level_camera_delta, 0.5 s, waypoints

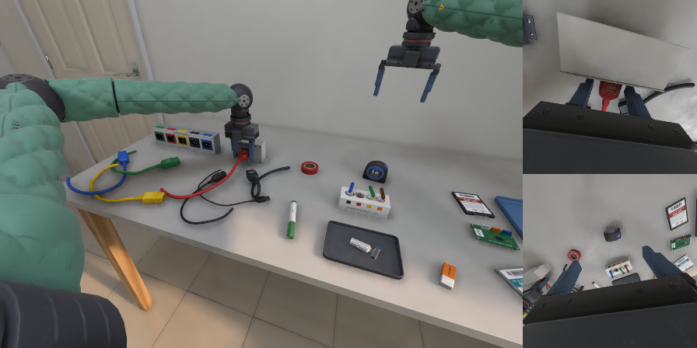R 395 183 672, 0 100 0, 85 0 -52, 110. L -66 422 741, 2 100 -2, 94 -3 -35, 55. Camera 466, 0 56 83, 100 0 0

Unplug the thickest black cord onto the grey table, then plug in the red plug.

R500500500 L498482499499500499501
